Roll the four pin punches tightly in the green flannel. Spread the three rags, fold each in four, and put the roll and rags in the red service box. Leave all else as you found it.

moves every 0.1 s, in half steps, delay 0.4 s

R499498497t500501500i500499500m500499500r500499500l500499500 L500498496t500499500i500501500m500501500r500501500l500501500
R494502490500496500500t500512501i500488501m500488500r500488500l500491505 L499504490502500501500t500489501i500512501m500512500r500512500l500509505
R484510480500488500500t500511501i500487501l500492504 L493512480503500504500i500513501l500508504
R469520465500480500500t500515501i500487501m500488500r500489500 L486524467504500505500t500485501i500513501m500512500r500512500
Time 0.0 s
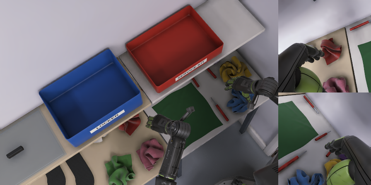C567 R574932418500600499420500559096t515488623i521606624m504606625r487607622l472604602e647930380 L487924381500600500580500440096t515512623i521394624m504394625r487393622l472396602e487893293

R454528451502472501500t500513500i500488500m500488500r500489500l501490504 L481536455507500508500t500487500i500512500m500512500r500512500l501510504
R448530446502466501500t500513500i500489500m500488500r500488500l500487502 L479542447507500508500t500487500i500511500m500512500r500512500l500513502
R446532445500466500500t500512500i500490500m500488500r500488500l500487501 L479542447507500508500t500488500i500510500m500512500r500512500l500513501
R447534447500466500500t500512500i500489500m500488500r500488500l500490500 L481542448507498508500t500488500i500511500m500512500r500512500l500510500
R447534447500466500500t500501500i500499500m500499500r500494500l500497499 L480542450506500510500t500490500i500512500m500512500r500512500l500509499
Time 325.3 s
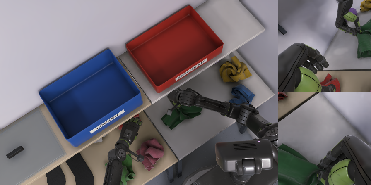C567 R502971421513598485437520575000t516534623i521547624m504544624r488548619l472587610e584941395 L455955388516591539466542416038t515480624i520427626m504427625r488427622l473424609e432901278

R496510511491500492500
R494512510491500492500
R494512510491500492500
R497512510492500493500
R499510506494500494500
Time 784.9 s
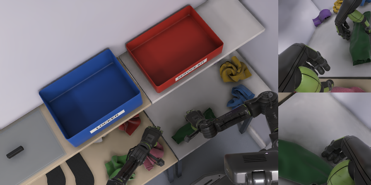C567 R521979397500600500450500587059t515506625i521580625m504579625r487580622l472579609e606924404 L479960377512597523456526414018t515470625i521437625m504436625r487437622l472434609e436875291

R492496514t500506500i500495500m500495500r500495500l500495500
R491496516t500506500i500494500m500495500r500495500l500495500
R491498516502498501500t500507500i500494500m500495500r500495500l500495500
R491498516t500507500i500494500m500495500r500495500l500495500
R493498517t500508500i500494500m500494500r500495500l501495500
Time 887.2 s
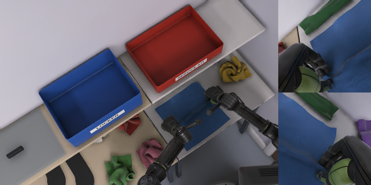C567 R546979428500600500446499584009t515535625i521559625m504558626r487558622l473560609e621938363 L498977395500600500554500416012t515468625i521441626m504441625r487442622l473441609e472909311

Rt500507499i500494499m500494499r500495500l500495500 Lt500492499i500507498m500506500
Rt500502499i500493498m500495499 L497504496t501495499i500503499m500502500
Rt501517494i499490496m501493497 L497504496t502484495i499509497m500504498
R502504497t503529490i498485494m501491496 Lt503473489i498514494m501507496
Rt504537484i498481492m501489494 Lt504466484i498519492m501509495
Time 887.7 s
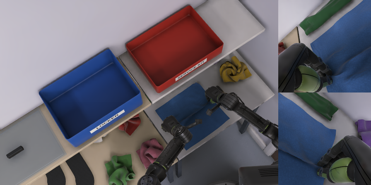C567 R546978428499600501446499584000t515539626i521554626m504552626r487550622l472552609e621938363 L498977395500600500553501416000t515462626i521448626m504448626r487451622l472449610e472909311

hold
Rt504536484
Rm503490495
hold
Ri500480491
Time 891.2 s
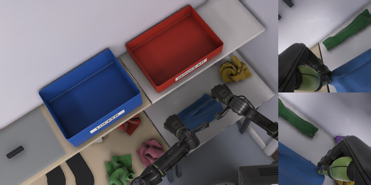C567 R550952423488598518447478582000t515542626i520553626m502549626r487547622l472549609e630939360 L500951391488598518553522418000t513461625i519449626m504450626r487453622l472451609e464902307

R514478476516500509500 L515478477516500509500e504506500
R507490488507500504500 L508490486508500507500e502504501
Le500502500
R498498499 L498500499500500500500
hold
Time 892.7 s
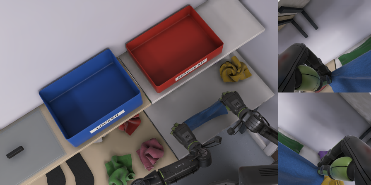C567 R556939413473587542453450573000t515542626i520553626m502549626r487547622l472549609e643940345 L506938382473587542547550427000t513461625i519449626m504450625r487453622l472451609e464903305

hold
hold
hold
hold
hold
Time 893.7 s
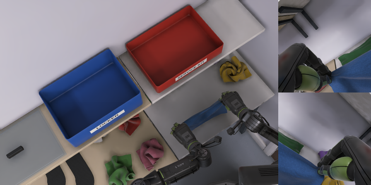C567 R556939413473587542453450573000t515542626i520553626m502549626r487547622l472549609e643940344 L506938382473587542547550427000t513461625i519449626m504450625r487453622l472451609e464903305

R519504470507500504500 L519504470507500504500
R530508450510500506500 L532508451512500507500e512522500
R537512438514500508500 L540510437513500510500e518528501
R542514434514500508500 L542512434513500510500e524540493
R541514436512500507500 L541514436512500507500e530556480
R536520440510500506500 L536520440509500505500e531566465
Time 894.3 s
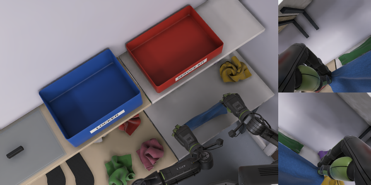C567 R558940411472585544454448572000t515542626i520553626m502549626r487547622l472549609e646940340 L508939379472585544546552428000t513461625i519449626m504450625r487453622l472451609e465905305

R529526448 L532526447504500505500e533568454
R523538458500500500500 L525536459e530562446
R518550471495500497500 L517548470497500498500e526554441
R511558485490500494500 L509560484491500492500e521544438
R503566495484500491500 L503568495485500489500e518538439
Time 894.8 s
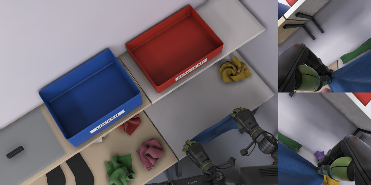C567 R568944394466578553458437565000t515542626i520553626m502548626r487547622l472549609e657935310 L519943362466578553542563435000t513461625i519449626m504450625r487453622l472451609e472918301

R496572503482500488500 L497572501481500489500e517528450
R496570507482500488500 L495570504481500489500e508514470
R496554507483500490500 L494556506484500488500e501504489
R497538505486500492500 L495540504487500490500e499500497
R498520503 L497520501
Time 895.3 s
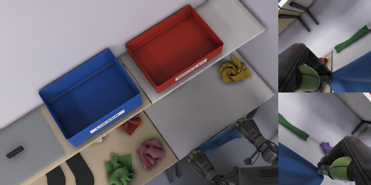C567 R573956387468581549456441568000t515542626i520553626m502548626r487547622l472549609e658931300 L524955355468581550544559432000t513461625i519449626m504450625r487453622l472451609e479932285

Lt505468485
L500498500
hold
hold
hold
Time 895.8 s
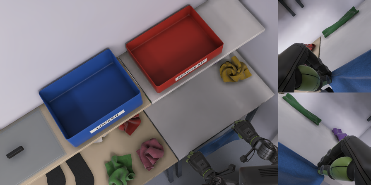C567 R572972388476590537451456576000t515542626i520553626m502549626r487547622l472549609e657934308 L523971356476590537549544424000t513461625i519449626m504450625r487453622l472451609e480934281

hold
R498500499 L499498502
hold
hold
hold
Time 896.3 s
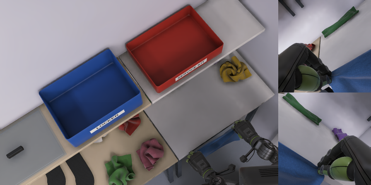C567 R572972388476590537451456576000t515542626i520553626m502549626r487547622l472549609e657934308 L523971356476590537549544424000t513461625i519449626m504450625r487453622l472451609e480934281

R500498500
hold
hold
hold
hold
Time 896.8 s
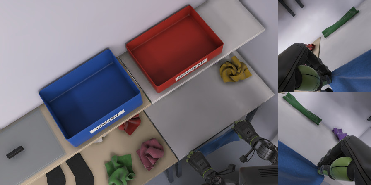C567 R572973388476590537451456576000t515542626i520553626m502549626r487547622l472549609e657934308 L523971357476590537549544424000t513461625i519449626m504450625r487453622l472451609e480934281

hold
R493500508498500499500 L494500506498500499500
R488502518497500496500 L487504515497500498500
R482504529496500495500 L480508528496500495500
R478506536495500497500 L476508535496500495500
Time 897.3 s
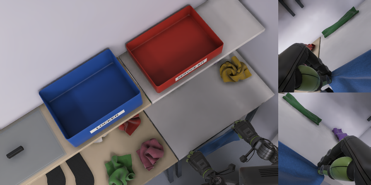C567 R572972388476590537451456576000t515542626i520553626m502549626r487547622l472549609e657934308 L523971356476590537549544424000t513461625i519449626m504450625r487453622l472451609e480934281

R476508539493500496500 L474508538493500496500e488486518
R476506539493500496500 L474506538493500496500e488484521
R474502538493500496500 L475504536493500496500e489486519
R475502536491502495500 L475502536492500493500e489486519
R477500537492500493500 L474500538492500493500
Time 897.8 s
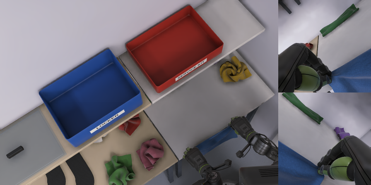C567 R568974394478591534450459577000t515542626i520553626m502549626r487547622l472549609e655937316 L519973362479591534550541423000t513461625i519449626m504450625r487453622l472451609e479932283

R476498539492500493500 L474500538491500495500
R476498539491500495500 L474500538491500495500
R474498538490500494500 L472498537492500493500
R474498538490500494500 L474498538492500493500
R475496536491500495500 L475500536490500494500e493480528
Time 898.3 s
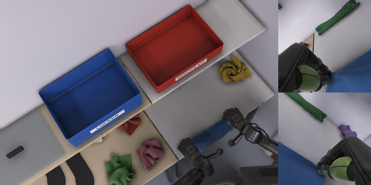C567 R562976404483595527449468580000t515542626i520553626m502549626r487547622l472549609e648941332 L513974373483595527551532420000t513460625i519449626m504450626r487453622l472451609e476928289

R475498536490500494500 L475498536490500494500
R476500539488500493500 L475498536488500493500
R475498541487500490500 L474498538487500490500
R476496539485500489500 L474498538485500489500
R474496538484500488500 L471500539483500490500
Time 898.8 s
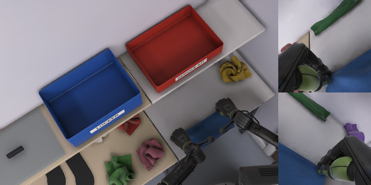C567 R555976415488598518447478582000t515543626i520554627m502549626r487547622l472549609e638942347 L506975383488598519553522418000t513460625i519449626m504450626r487453622l472451609e475924295

R474498538481500489500 L474500538482500488500
R476498539481500489500 L474498538480500487500e511468545
R476498539482500488500 L475498536482500488500e515468547
R479498529485500489500 L479496529485500489500
R485496519490500494500 L487498520490500494500
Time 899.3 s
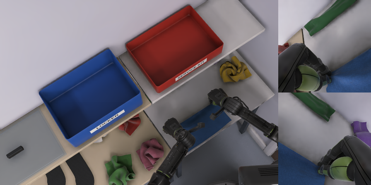C567 R549977425496600506446493584000t515543626i520554627m502549626r487547622l472549609e625939361 L499975393496600506554507416000t513460625i519449626m504450626r487453622l472451609e475919304

R493494508495500497500 L493498508495500497500
R499496502
L499496497
hold
hold
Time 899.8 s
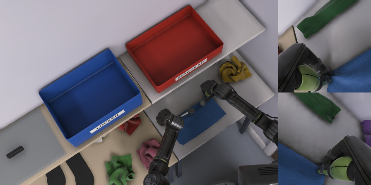C567 R542977434507599489446513583000t515543625i520554627m502549626r487547622l472549609e611932372 L493976403507599489554487417000t513460625i519449626m504450626r487453622l472451609e479912314

hold
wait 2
R502496497 L501498494
R503496495
hold
hold
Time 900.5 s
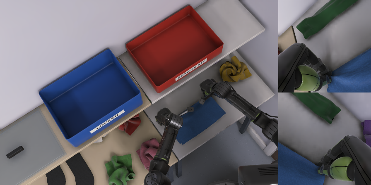C567 R542977435508599488446514583000t515543625i520554627m502549626r487547622l472549609e610932373 L493975404508599488554486417000t513460625i519449626m504450626r487453622l472451609e479912315

hold
Rt504529487i499481492m503493495r500502500l500502500 Lt505472487i500516493m501506496r500499500l500499500
Rt502511495i500494497m502502498r500508500l499507501 Lt503488494i501503498m500497498r500492500l499495500
Rt501491499i500508499m501511499r499516500l499516500 Lt502507499i501489500m500487500r500484500l499485501
Rt500482499i500510498m501515499r500517500l500518500 Lt501514500i500490499m500487500r500482500l499481501
Rt499480499i500513498m501516499r501511500 Lt501517500i500484499m500486500l500488500
Rt499487500i500509500m501510500r501507500l501507499 Lt500511501i500490500m500493500r500493500l501494499
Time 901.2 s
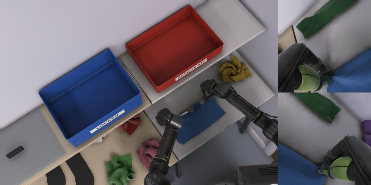C567 R542977435508599488446514583000t515543625i520554627m502549626r487547622l472549609e611932373 L493976403508599488554486417000t513460625i519449626m504450626r487453622l472451609e479912315

Rt500496500i500504500m500504500 Lt500504500i500495500l501497499
hold
Ri500499500l500501500 Lt500499500
Rt500501500
hold
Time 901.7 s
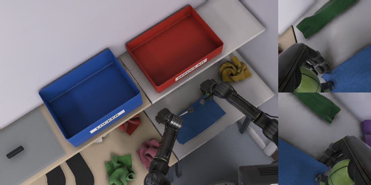C567 R542977435508599488446514583027t515526624i521567625m504567625r488566622l472568609e611932373 L493976403508599488554486417026t515474624i521433625m504433625r487433622l471433610e479912315

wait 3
R500490500t500498500i500503500m500502500r500503500l500503500 L497492496t500503500i500498500m500498500r500497500l500497500
R502482501502500501500 L496484495502500501500
R506474501505498503500t500498500 L492476493505500503500i500498500
R510468499507494504500 L490470490507502504500
R511462497507488504500 L488464484508502507500
R510460494508482507500 L486458481511500509500
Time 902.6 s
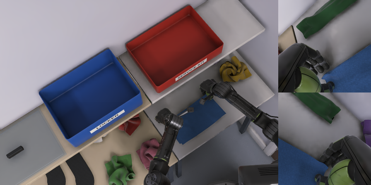C567 R542976435508599488446514583027t515526624i521568625m504568625r488568622l472570609e611932373 L493975403508599488554486417027t515474624i521432625m504432625r487432622l472430609e479912315

R511460492508476507500 L485454473514500508500
R512462491508472507500 L484452468516500509500
R509466489506470506500 L485450462518500512500e462492458
R507472488504468505500 L487448458520500513500e463490456
R505478487503468502500 L489450455520500513500
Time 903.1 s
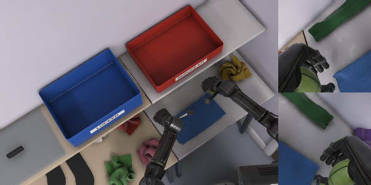C567 R544968436504600495439507579031t515524624i521570625m504570625r488571622l472573609e617931374 L490967400503600495553495416031t515477624i521430625m504430625r487429622l472428609e473911309

R503484486502468501500 L491452454522500514500
R501486487500466500500 L496454450522500514500
R502486488498466499500 L500458447523500513500
R501486487498468499500 L501458445524500514500
R502486485500468500500 L501460445522500514500
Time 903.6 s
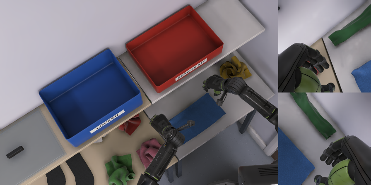C567 R546960434500600500421500561031t515524624i521570625m504570625r488571622l472573609e625929376 L486955392493599511553513416031t515477624i521430625m504430625r487429622l472428609e463909297

R502488488500474500500 L499468456518500512500e487496463
R500492491500482500500 L499478469513500510500
R500496496 L500488484
hold
L501498498
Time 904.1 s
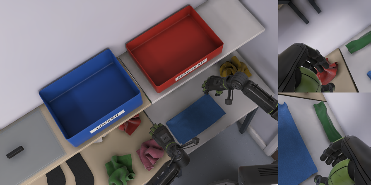C567 R547957430501600500406500533031t515524624i521570625m504570625r488571622l472573609e627925379 L485942379480592533549539422031t515477624i521430625m504430625r487429622l472428609e457910282

hold
R500498496500498500500t500498500i500502500m500502500r500502500l500502500
R494500490500492500500
R488502484500484500500t500498500
R481504476500476500500
R475506467500470500500
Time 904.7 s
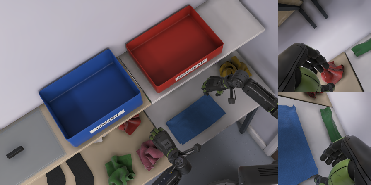C567 R547956429500600500403500522031t515524624i521570625m504570625r488571622l472573609e627924380 L484938374475588540547547425031t515477624i521430625m504430625r487429622l472428609e456910279

R474506465500466500500
R474506465500466500500
R474506465499466502500
R474508465499466502500
R474508465500466500500
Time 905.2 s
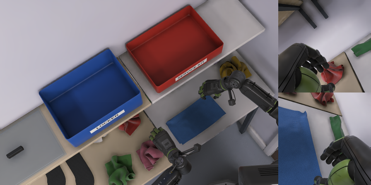C567 R543957424500600500400500505035t515522624i521572625m504572625r487573622l472574609e625924381 L485938374475588539547547425031t515477624i521430625m504430625r487429622l472428609e456910279

R472512464500466500500
R474520465500466500500
R471526466500468500500
R474532469500472500500
R480536475500478500500
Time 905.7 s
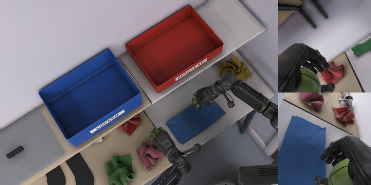C567 R536960415500600500404500472035t515522624i521572625m504572625r487573622l472574609e618923382 L485938374475588539547547425031t515477624i521430625m504430625r487429622l472428609e456910279

R486536481500484500500
R491532488500492500500
R496528495500496500500
R501526498
R503518499
